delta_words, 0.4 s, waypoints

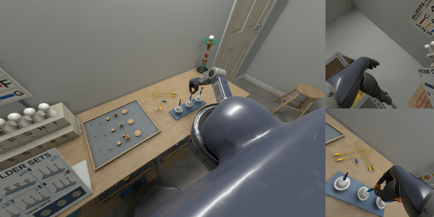R 210 542 627, -2 100 3, -50 -4 87, 1, tips 15 34 124, 16 57 126, 7 45 63, -10 43 56, -22 42 50. L -584 326 -123, -75 62 -24, 64 77 -2, 96, tips 15 12 123, 21 -106 124, 4 -106 125, -13 -107 122, -28 -104 102. Base. Head -43 49. Camera 718, 0 76 65, 100 0 0

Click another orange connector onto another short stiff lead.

R right 1 down 1 ccw 1 open 11t500492500i499510499m500501503r500498504l501498502 L right 0 tipaway 0 B500500500 E499500
